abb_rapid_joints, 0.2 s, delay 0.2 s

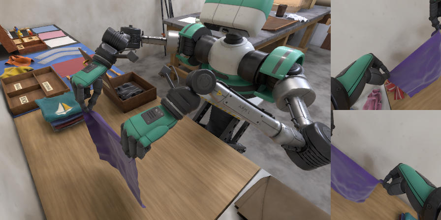R joints 106 42 -78 97 61 -68 50, 632 -103 289, 26 8 -96, 95 15 27, 0, tips 15 47 121, 16 55 124, 7 45 63, -10 43 56, -22 42 51. L joints 87 42 -54 100 52 -76 39, 626 130 291, 28 -9 -96, -94 18 -29, 0, tips 15 -43 123, 17 -53 124, 6 -46 62, -10 -43 56, -22 -42 51. Torso joints 223. Base. Camera 749 384 641, -51 -59 -63, -75 66 0
T_ROB_R: MoveAbsJ [106.0,42.1,-78.4,96.8,60.6,-67.8,50.0], vmax, fine, tool0;
T_ROB_R: g_MoveTo 0.0;
T_ROB_R: Set_thumb [15.2,46.8,121.0];
T_ROB_R: Set_index [16.3,55.3,124.0];
T_ROB_R: Set_middle [6.6,44.9,62.8];
T_ROB_R: Set_ring [-10.1,42.9,55.7];
T_ROB_R: Set_little [-21.9,41.8,51.1];
T_ROB_L: MoveAbsJ [87.1,41.7,-54.2,100.1,52.2,-76.1,39.1], vmax, fine, tool0;
T_ROB_L: g_MoveTo 0.0;
T_ROB_L: Set_thumb [15.2,-42.6,123.2];
T_ROB_L: Set_index [16.7,-52.6,124.1];
T_ROB_L: Set_middle [6.2,-45.5,62.3];
T_ROB_L: Set_ring [-9.9,-42.9,55.7];
T_ROB_L: Set_little [-21.9,-41.5,50.9];
Set_torso [223.5];
Set_base [0.0,0.0,0.0];

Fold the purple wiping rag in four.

T_ROB_R: MoveAbsJ [106.0,42.8,-78.3,98.1,60.5,-68.4,50.6], vmax, fine, tool0;
T_ROB_R: Set_thumb [21.8,79.9,99.2];
T_ROB_R: Set_index [25.0,18.1,99.3];
T_ROB_R: Set_middle [6.6,45.0,62.7];
T_ROB_R: Set_ring [-10.3,43.2,55.3];
T_ROB_R: Set_little [-21.2,40.9,51.9];
T_ROB_L: MoveAbsJ [86.8,42.4,-54.0,101.4,52.2,-76.5,39.7], vmax, fine, tool0;
T_ROB_L: Set_thumb [22.3,-82.7,96.6];
T_ROB_L: Set_index [25.8,-14.9,97.4];
T_ROB_L: Set_middle [6.0,-45.5,61.7];
T_ROB_L: Set_ring [-10.0,-42.9,55.4];
T_ROB_L: Set_little [-21.4,-41.5,51.1];
Set_base [-0.1,-0.1,0.0];
